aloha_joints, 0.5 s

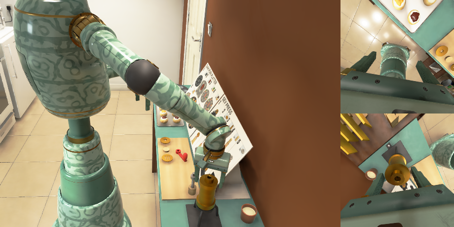R joints 35 86 -74 75 114 -58 140, 269 -637 184, 0 0 -100, -66 75 0, 73. L joints 12 -5 -34 92 50 -131 82, 346 35 142, 0 0 -100, 0 -100 0, 110. Torso joints 528. Base. Camera -252 -1186 881, 46 73 -51, 86 -51 4
[0.215, -0.084, -0.598, 1.604, 0.869, -2.280, 1.440, 1.00, 0.607, 1.508, -1.299, 1.313, 1.995, -1.019, 2.435, 0.67, 0.528, 0.000, 0.000, 0.000]

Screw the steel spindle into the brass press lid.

[0.216, -0.084, -0.598, 1.603, 0.869, -2.279, 1.439, 1.00, 0.639, 1.601, -1.254, 1.450, 1.988, -1.107, 2.403, 0.37, 0.528, 0.000, 0.000, 0.000]
